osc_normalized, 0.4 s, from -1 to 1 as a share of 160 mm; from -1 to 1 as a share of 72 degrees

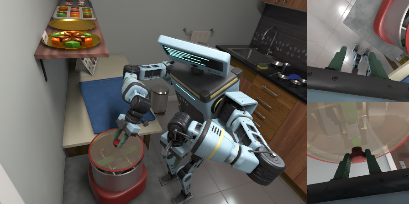R 601 93 213, 57 10 -82, -18 98 0, 34. L 440 288 226, 0 -1 -100, 23 -97 1, 52. Base. Camera 804 648 870, -45 -68 -58, -86 49 10

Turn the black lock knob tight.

[-0.002, 0.002, -0.123, 0.002, 0.007, 0.001, 0.54, 0.000, 0.000, 0.000, 0.000, 0.000, 0.000, 0.06, 0.000, 0.000, 0.000]
